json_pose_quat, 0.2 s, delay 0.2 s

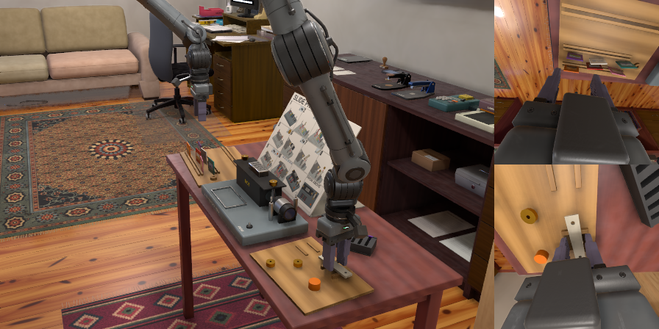R 195 -432 33, 0 0 -100, 100 -1 0, 33. L 267 398 171, 0 0 -100, -27 -96 0, 59. Base. Camera -540 -1175 718, 50 77 -39, 84 -54 1
{"right": {"position": [0.195, -0.432, 0.033], "rotation": [0.000, -0.711, -0.703, 0.000], "gripper": 0.033}, "left": {"position": [0.267, 0.398, 0.171], "rotation": [0.000, 0.991, -0.137, -0.001], "gripper": 0.059}, "base": [0.000, 0.000, 0.000]}

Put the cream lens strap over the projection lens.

{"right": {"position": [0.195, -0.432, 0.031], "gripper": 0.027}}
